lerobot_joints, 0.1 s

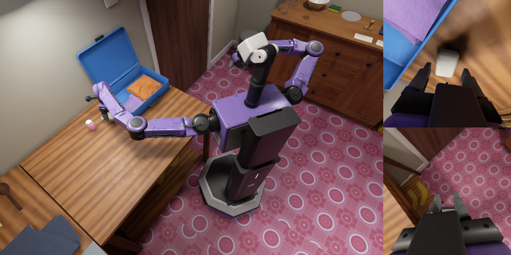R joints 120 54 79 125 -65 -91 96, 479 -138 164, 46 10 -88, 8 -99 -7, 31. L joints 121 81 57 65 -63 -99 -100, 466 695 59, 8 19 -98, -91 41 0, 75. Torso joints 605. Base. Camera -470 455 1085, 53 -16 -83, -34 -94 -3
{"right_j1.pos": 119.7, "right_j2.pos": 53.6, "right_j3.pos": 78.9, "right_j4.pos": 124.8, "right_j5.pos": -65.2, "right_j6.pos": -91.2, "right_j7.pos": 95.7, "right_grip.pos": 33, "left_j1.pos": 120.7, "left_j2.pos": 80.8, "left_j3.pos": 57.0, "left_j4.pos": 64.9, "left_j5.pos": -63.4, "left_j6.pos": -98.7, "left_j7.pos": -100.5, "left_grip.pos": 79, "t1.pos": 604.9, "forward.pos": 0.0, "left.pos": 0.0, "turn_left.pos": 0.0}

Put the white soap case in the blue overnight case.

{"right_j1.pos": 119.7, "right_j2.pos": 53.6, "right_j3.pos": 78.9, "right_j4.pos": 124.8, "right_j5.pos": -65.2, "right_j6.pos": -91.2, "right_j7.pos": 95.7, "right_grip.pos": 33, "left_j1.pos": 117.9, "left_j2.pos": 79.9, "left_j3.pos": 55.6, "left_j4.pos": 63.4, "left_j5.pos": -64.1, "left_j6.pos": -93.4, "left_j7.pos": -103.5, "left_grip.pos": 79, "t1.pos": 604.9, "forward.pos": 0.0, "left.pos": 0.0, "turn_left.pos": 0.0}
